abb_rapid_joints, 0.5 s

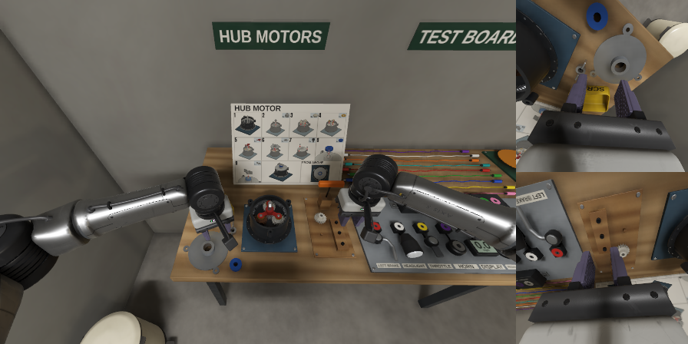R joints 87 48 -91 99 -92 87 -128, 542 -253 115, 0 0 -100, 1 100 0, 28. L joints 84 32 -89 101 85 -89 91, 519 114 102, 0 0 -100, -38 92 0, 46. Torso joints 320. Base. Head 0 46. Camera 241 0 611, 70 0 -72, 0 -100 0
T_ROB_R: MoveAbsJ [87.2,47.5,-90.8,99.1,-92.4,87.3,-128.0], vmax, fine, tool0;
T_ROB_R: g_MoveTo 27.5;
T_ROB_L: MoveAbsJ [84.0,32.0,-88.9,101.0,84.6,-88.8,91.4], vmax, fine, tool0;
T_ROB_L: g_MoveTo 46.3;
Set_torso [320.4];
Set_base [0.0,0.0,0.0];
Set_head [0.0,45.9];

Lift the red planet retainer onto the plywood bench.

T_ROB_R: MoveAbsJ [92.6,48.3,-87.5,101.1,-87.4,94.0,-126.7], vmax, fine, tool0;
T_ROB_L: MoveAbsJ [88.7,15.3,-85.7,83.4,88.4,-93.8,74.9], vmax, fine, tool0;
